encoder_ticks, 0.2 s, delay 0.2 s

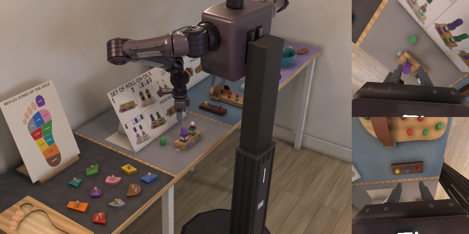R joints 87 79 -122 129 -52 -10 36, 284 -236 152, -3 26 -97, -99 -10 0, 46. L joints 81 39 -125 135 -64 -33 -134, 217 144 134, 0 0 -100, 70 -71 0, 42. Torso joints 923. Base. Camera -953 1505 1196, 57 -65 -50, -75 -66 0
3033,2948,659,3521,1456,1930,2459,46,2969,2486,630,3585,1315,1674,521,42,923,0,0,2048

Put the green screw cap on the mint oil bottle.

3033,2949,659,3521,1455,1930,2459,46,2952,2596,673,3511,1336,1718,774,42,923,0,0,2048
